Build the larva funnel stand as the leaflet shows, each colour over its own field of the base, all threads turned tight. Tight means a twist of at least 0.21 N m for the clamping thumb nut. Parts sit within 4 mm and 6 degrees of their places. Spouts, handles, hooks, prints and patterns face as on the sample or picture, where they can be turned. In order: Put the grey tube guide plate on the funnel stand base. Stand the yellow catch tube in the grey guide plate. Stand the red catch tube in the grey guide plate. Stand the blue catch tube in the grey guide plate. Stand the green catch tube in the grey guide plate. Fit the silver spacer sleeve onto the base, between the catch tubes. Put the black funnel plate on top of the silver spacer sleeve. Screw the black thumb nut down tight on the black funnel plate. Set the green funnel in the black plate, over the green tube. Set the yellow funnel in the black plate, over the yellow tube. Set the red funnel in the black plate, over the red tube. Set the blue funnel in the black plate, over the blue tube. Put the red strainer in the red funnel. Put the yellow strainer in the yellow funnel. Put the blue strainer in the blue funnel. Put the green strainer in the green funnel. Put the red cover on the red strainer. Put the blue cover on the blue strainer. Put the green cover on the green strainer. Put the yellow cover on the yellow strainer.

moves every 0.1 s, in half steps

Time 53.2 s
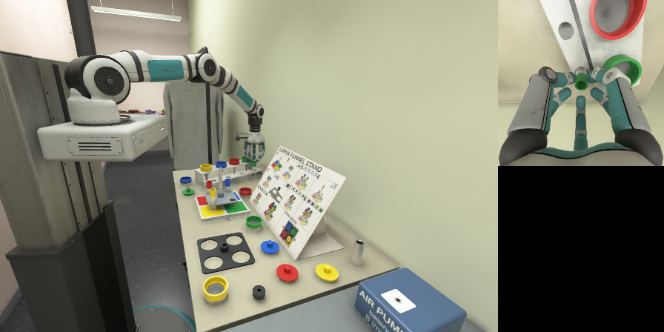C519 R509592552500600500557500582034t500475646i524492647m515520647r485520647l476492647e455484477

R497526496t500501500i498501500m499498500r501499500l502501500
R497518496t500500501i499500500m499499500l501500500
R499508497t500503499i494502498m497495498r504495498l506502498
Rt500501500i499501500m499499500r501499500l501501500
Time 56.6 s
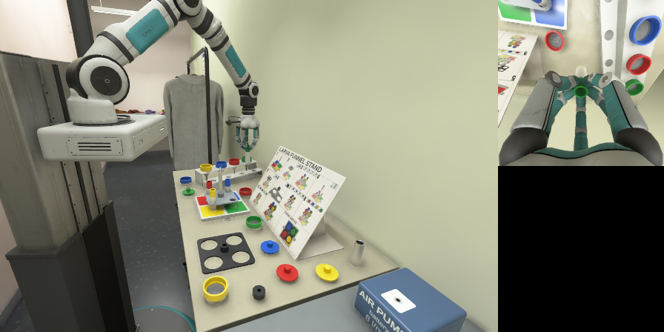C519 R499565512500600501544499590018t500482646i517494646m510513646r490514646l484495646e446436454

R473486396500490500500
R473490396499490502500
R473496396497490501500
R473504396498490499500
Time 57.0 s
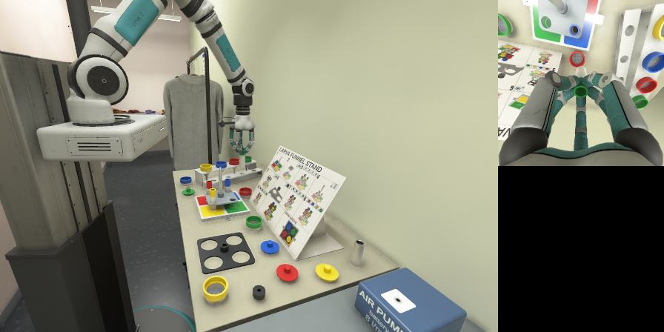C519 R494563489500600500537499593018t500482646i517494646m510513646r490514646l484495646e442426441

R473512396500490500500
R475524401499490502500
R477538409497490501500
R480552426498492499500
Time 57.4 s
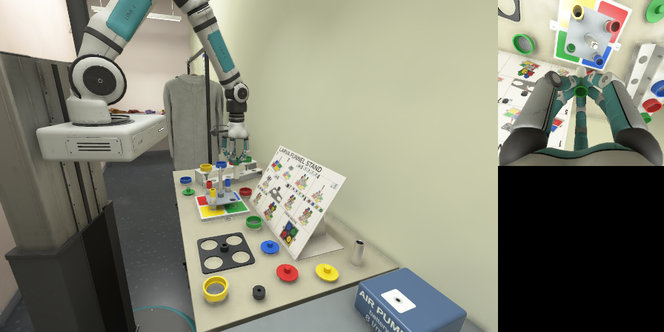C519 R488569467500600500529500596018t500482646i517494646m510513646r490514646l484495646e441422434

R485562444500494500500
R489558463500494500500
R494546481
R496526494
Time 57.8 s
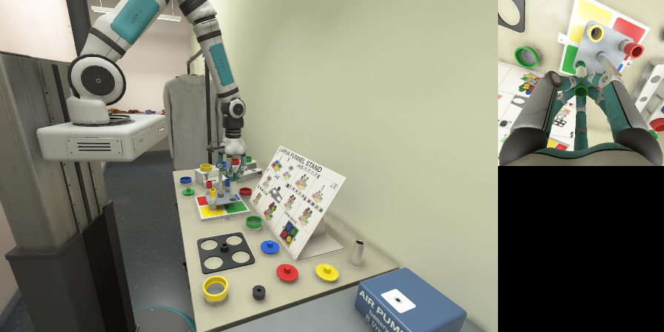C519 R486582459500600500525500597018t500482646i517494646m510513646r490514646l484495646e448427435

R497512496t500511494i486505492m491489492r507489493
R497504496
R499502497
hold
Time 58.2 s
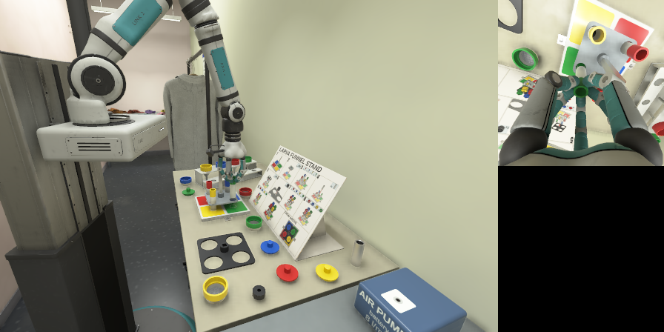C519 R486584459500600500525500597018t500482646i517495646m510514646r490514646l484495646e450428436

hold
hold
hold
R498502499497500501500
R498508499
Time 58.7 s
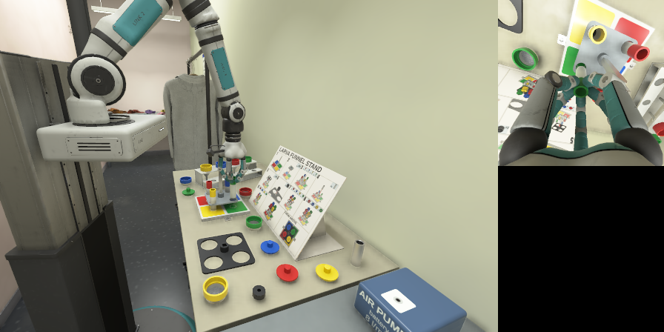C519 R486584459500600500526500597018t500482646i517495646m510514646r490514646l484495646e450429436

R498510499496500503500
R499510497
R499510497
R498508499
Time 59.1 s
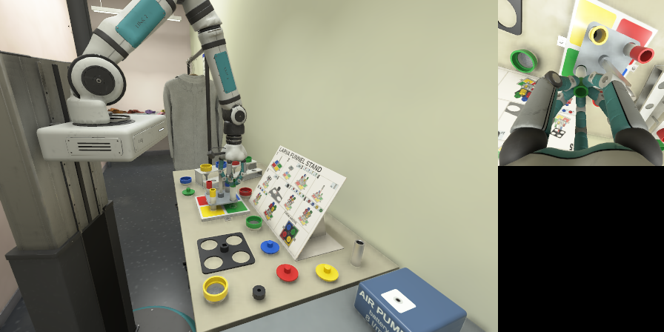C519 R486587459498600498526503597018t500482646i517495646m510514646r490514646l484495646e452431438

R496508498
R497510496
R499510497
R498508499
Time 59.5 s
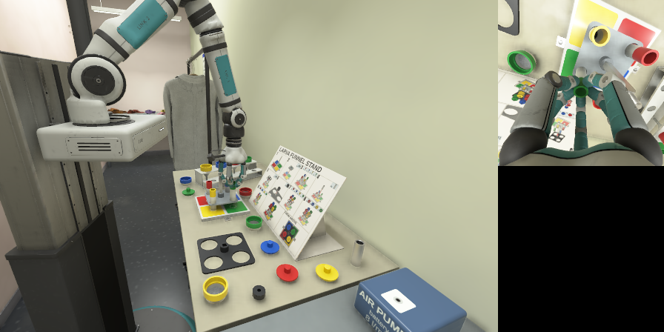C519 R486589459498600498526503597018t500482646i517495646m510514646r490514646l484495646e454433439

R498508499
R499510497
R497510496
R497510496i485503492m492488493
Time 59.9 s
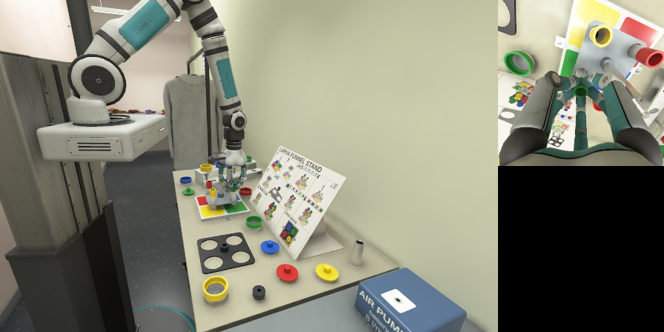C519 R486592459498600498526503597018t500482646i517495646m510514646r490514646l484495646e455434440

R498508499
R498508499
R498510499
R499506497
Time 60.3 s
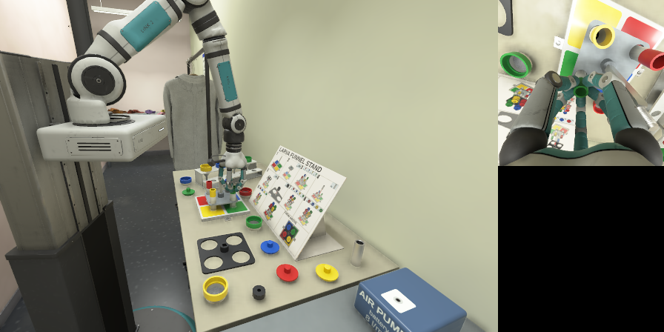C519 R486594459498600498526503597018t500482646i517494646m510514646r490514646l484495646e457436441

hold
hold
Rt500509494i487503493m493489493r507491494l513504493
R498498499t500504498i495501498m497495498r503496498l505502498
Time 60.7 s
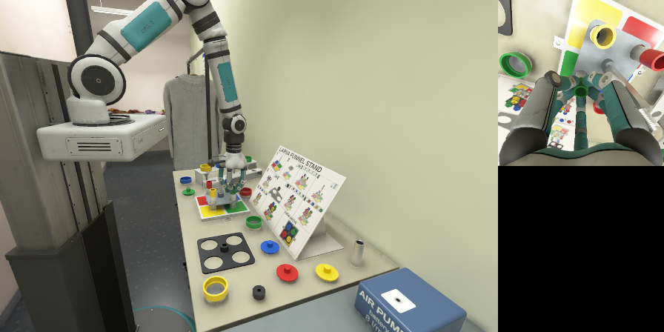C519 R486594459498600498526503597019t500482646i517494646m510514646r490514646l483495646e457436441

Rt500500501i501500500m500501500r499500500l499500500
Rt500499500
R499496497m500501500r500501500
R499490497t500499499i500500499r500501499l500500499
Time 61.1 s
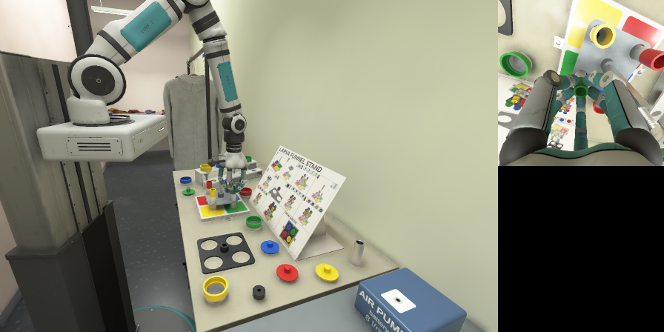C519 R486594459498600498526503597022t500480646i519494646m511515647r489515646l482494647e457436441

R497472496t500498500i502499500m501502500r499502500l498499500
R499454497t500499500i501499500m501501500r499501500l499500500
R507436490t500496500i504498500m503504499r497503500l495499500
R519426480500502500500t500495500i505498500m504505500r497504500l494498500
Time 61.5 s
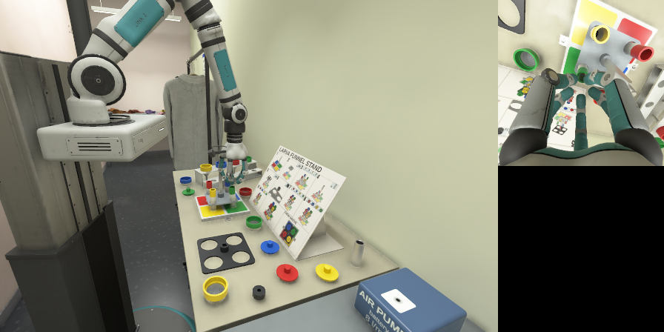C519 R488583458499600498526502597028t500477646i521493646m513518646r487517646l479493646e451430437

R538428463500504500500r497504500
R556438449500504500500
R569452440500504500500
R574462434500504500500i501500500
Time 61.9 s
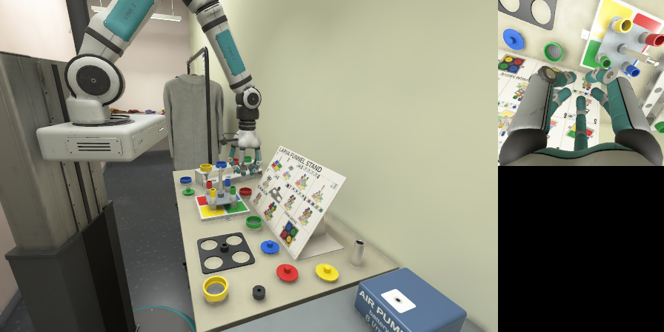C519 R501570447498600499529502596036t500474646i524492646m515521647r485521646l475492647e448424426

R575466432500504500500
R575466432500506500500
R575466432499506497500
R575468432499504497500
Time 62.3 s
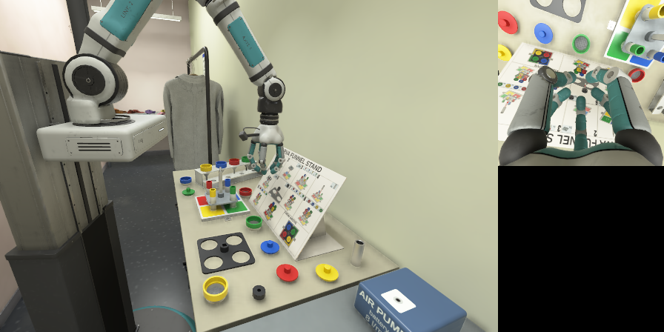C519 R518563432499600499532501595036t500474646i525492646m516521647r485521646l475492647e452424418

R575468432500504500500
R576466430500506500500
R576466430499506497500
R573466431499506497500
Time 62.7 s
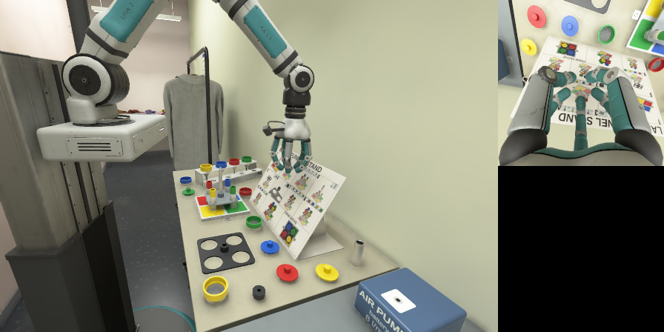C519 R535556417499600499536501593036t500474646i525492646m516521647r485521646l475492647e457428412

R575466432501506498500
R575466432500506500500
R576464435498506499500
R577462437499506497500
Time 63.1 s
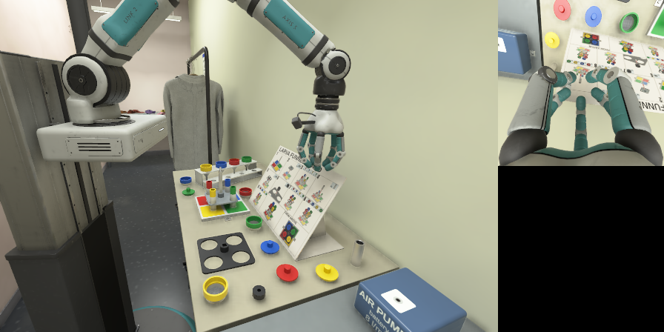C519 R553549403499600499540501591036t500474646i525492646m516521647r485521646l475492647e464433406

R576460439501506498500
R575462441501506498500
R574480445501506498500
R567504453500506500500
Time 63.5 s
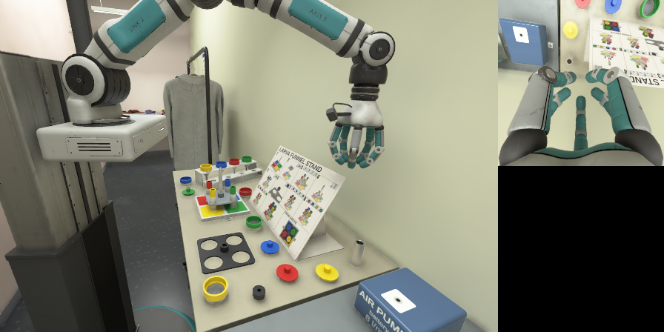C519 R568543392499600500544500590036t500474646i525492646m516521647r485521646l475492647e473444400

R555542464498504499500
R539574474499504497500
R524594483499506497500
R514602489501506498500
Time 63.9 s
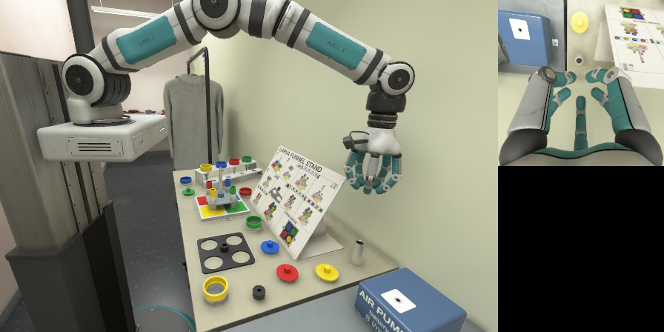C519 R578560385499600500548501588036t500474646i525492646m516521647r485521646l475492647e483459397

R507604495501504498500
R504604495501504498500
R501598498
R498590499499502497500
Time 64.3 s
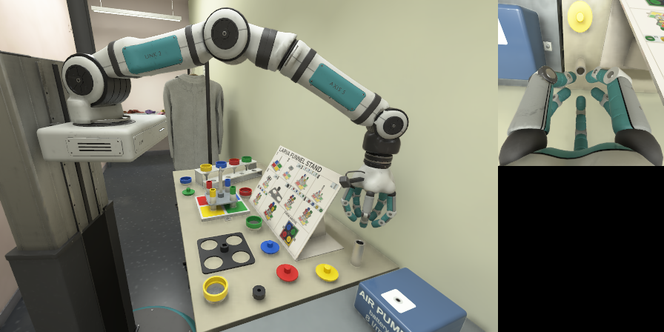C519 R579583385499600500550500587036t500474646i525492646m516521647r485521646l475492647e488474396

R500570500499502497500
R498550499
R498528499
R498514499
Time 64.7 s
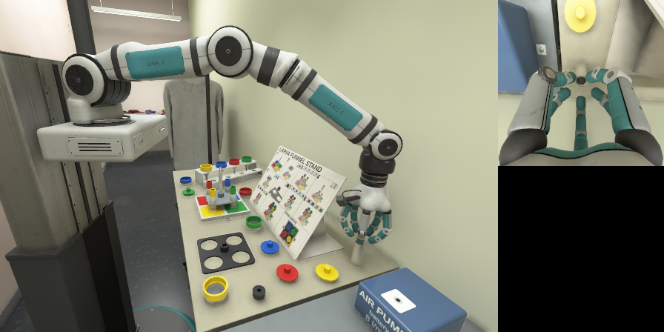C519 R580593385500600500551500586036t500474646i525492646m516521647r485521646l475492647e490482396

R498504499
R498500499
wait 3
R497500501
R497504501
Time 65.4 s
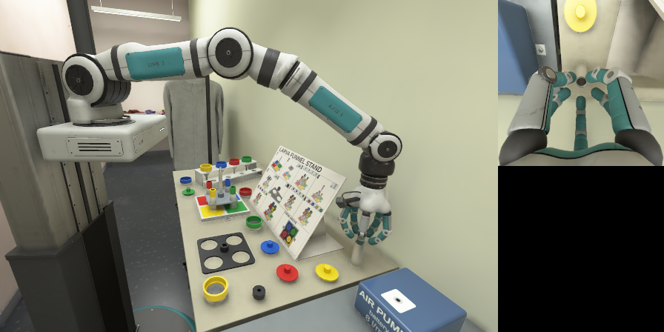C519 R580594385500600500551500586036t500474646i525492646m516521647r485521646l475492647e490483396

R497512501
R498518499
R498526499
R496532500t500501500i499501500m499498499l502500500
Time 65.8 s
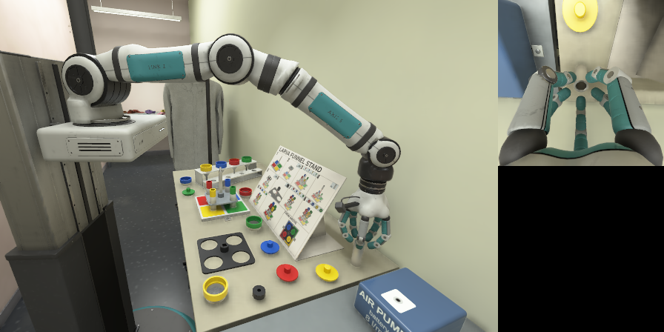C519 R580598385500600500551500586036t500474646i525492646m516521647r485521646l475492647e490486396

R497528501t500502500m499499499r501499500
R497522501t500503499i495502498m496495498r503496498l505502498
R498512499t500501500i499500500m499500500r500500501l501501500
R496506498
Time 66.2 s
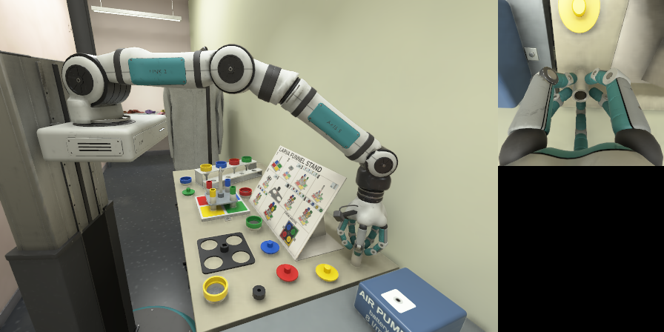C519 R580604385500600500551500586030t500476646i522493645m513518646r486519645l478493646e491491396

Rt500504498i496501498m498497498r503497498l505502498
Rt500501500i500500501m500500501r501499500l500500501
Rt500502501i498501501m499498501r502498501l502500501
Rt500502501i498501501m499498501r501498501l502501501
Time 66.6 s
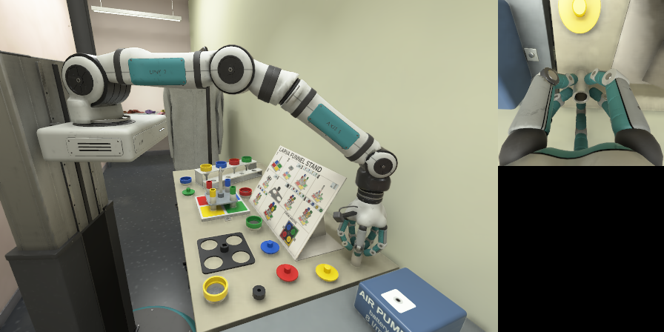C519 R579604385500600500551500586029t500478646i522493646m513518646r487518646l479493647e491491396

R498498499t500504500i496501500m498496500r502496500l505501500
Rt500505500i496501500m497496500r503496500l505502500
Rt500501500i496501500m500501500r503496500l501500500
Rt500503498i495501497m497496497r503496497l505502497
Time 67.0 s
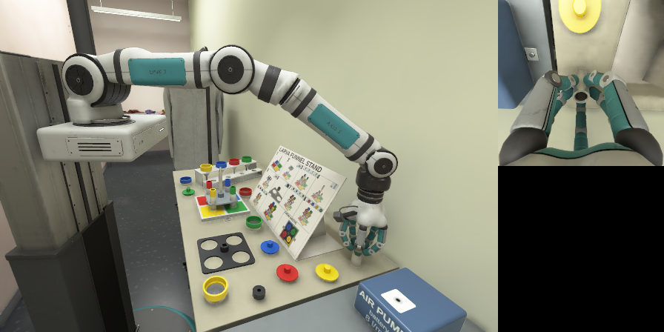C519 R580604385500600500551500586023t500481647i519494647m512516647r489516648l481494648e491491396

Rt500507495i489503493m493490493r507491493l512504493
Rt500512493i484505490m490485490r510486489l517506489
Rt500511494m490487491r509487491l516505490
Rm491487492l515505491
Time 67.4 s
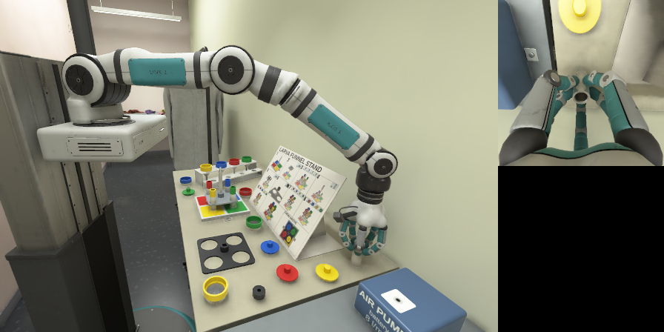C519 R580604385500600500551500586020t500482646i518494646m511515646r490515646l483495646e491491396

Rt500510495i485506492
hold
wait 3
R497498501
hold
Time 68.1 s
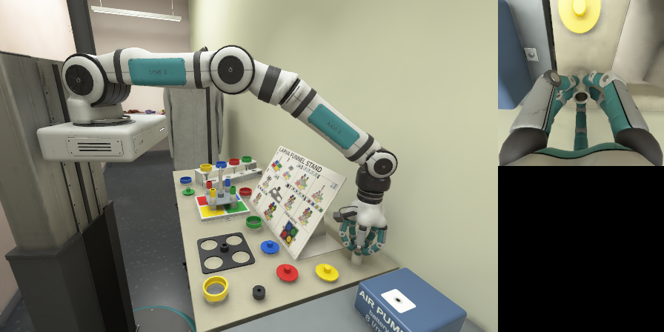C519 R580604385500600500551500586020t500482646i518494646m511515646r490515646l483494646e491491396

hold
hold
R497492501
R497486501
R498470499
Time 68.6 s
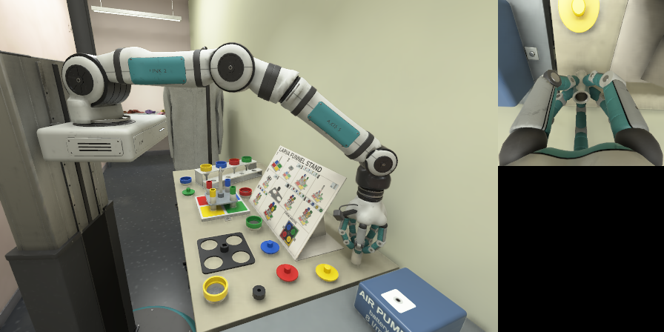C519 R580602385500600500551500586020t500482646i518494646m511515646r490515646l483494646e491490396

R496452498
R496428498
R496410500i485506491l515504492
R495398502
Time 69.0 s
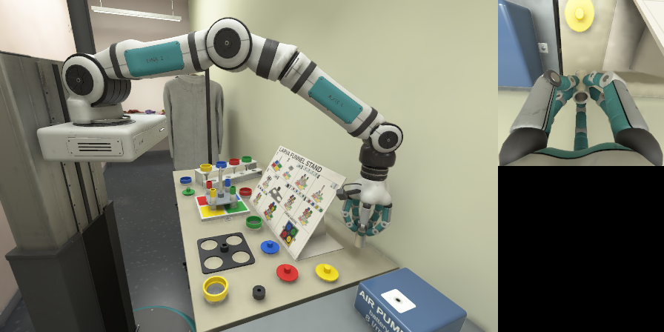C519 R579589385501600500551500586020t500482646i518494646m511515646r490515646l483494646e489478396

R495394502
R495390502
R492390503
R489390504
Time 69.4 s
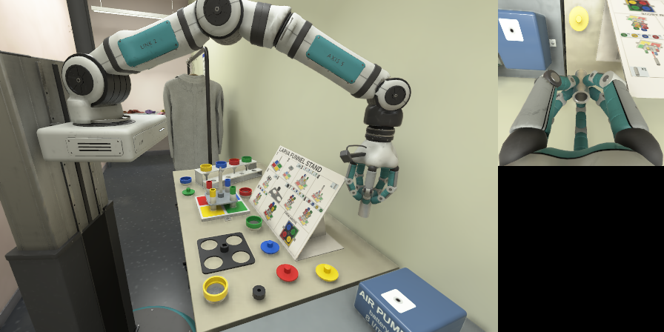C519 R578562386501600500551500586020t500482646i518494646m511515646r489515646l483494646e484463397

R488390507
R481394511
R472400516
R456420526
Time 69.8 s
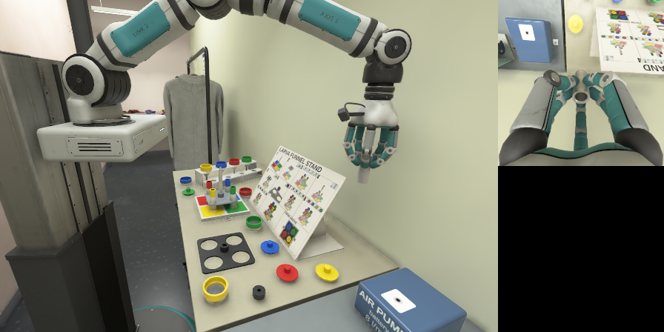C519 R574540389501600500551500586020t500482646i518494646m511515646r489514646l483494646e477449399

R441444538
R428472552
R417496562
R413508565
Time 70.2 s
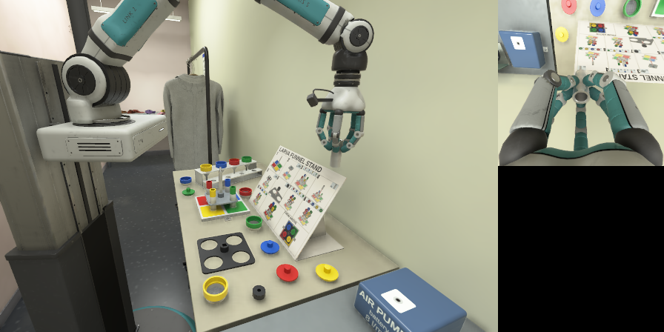C519 R557536401501600500551500586020t500482646i518494646m511515646r489514646l483494646e465434404

R413510565
R415512565
R415514565i485507491m492487492r508488492
R417514566
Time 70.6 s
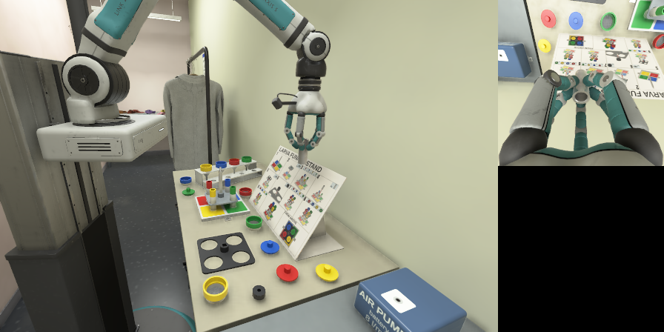C519 R539539416501600500551500586020t500482646i518494646m511515646r489514646l483494646e452424409

R417512566
R415512565
R415512565
R415512565
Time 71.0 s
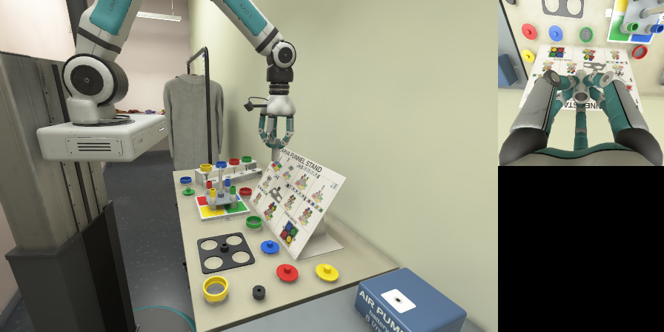C519 R523542429501600500551500586020t500482646i518494646m511515646r489514646l483494646e442418414

R416512564
R414512563
R414512563
R412510562
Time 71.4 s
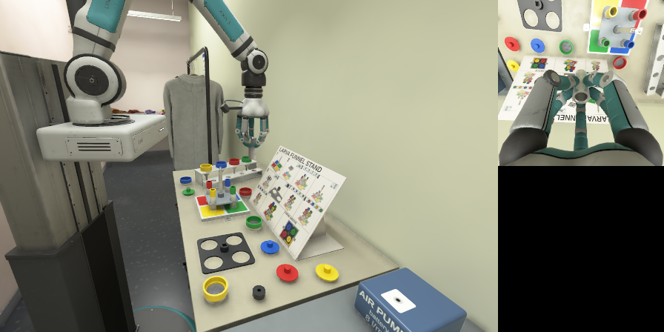C519 R502545446501600500551500586020t500482646i518494646m511515646r489514646l483494646e432415417

R412508562
R411510559
R413514556
R420522550i484506490m493486492
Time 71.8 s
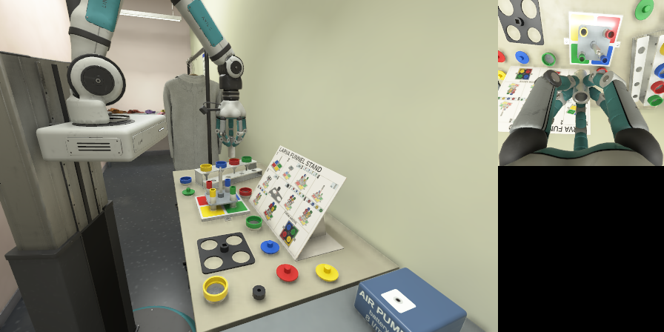C519 R483548459501600500551500586020t500482646i518494646m511515646r489514646l483494646e424413420

R431532542
R452536530
R472536516
R488524506
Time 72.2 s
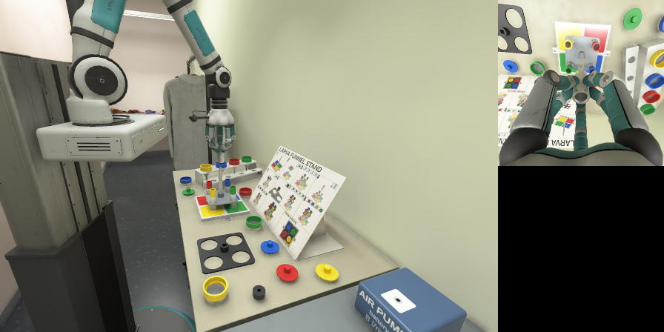C519 R474556465500600500551500586020t500482646i518494646m511515646r489514646l483494646e424413424

R496512500
R496506498
hold
hold
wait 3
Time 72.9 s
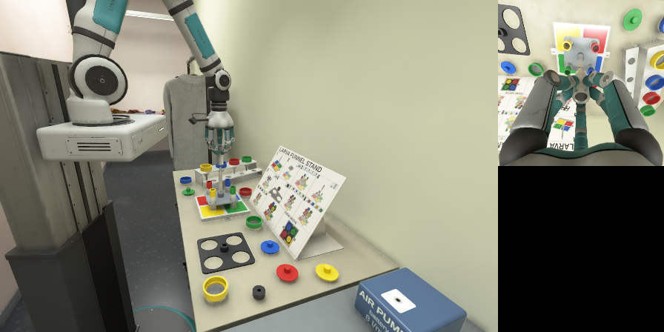C519 R473558465500600500551500586020t500482646i518494646m511515646r489514646l483494646e425414425

R500500496
hold
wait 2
R499500497
R499504497
